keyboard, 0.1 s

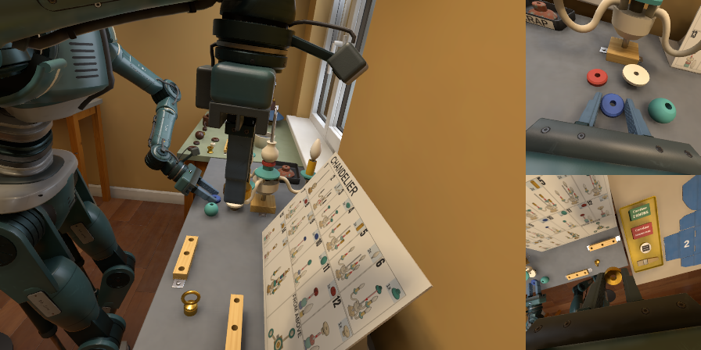R -10 139 270, -1 100 0, -6 0 -100, 29. L -104 466 797, 83 55 2, 2 1 -100, 41. Base. Camera 483, 5 42 91, 99 -12 0

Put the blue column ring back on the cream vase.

R> x29 L> r6 x10
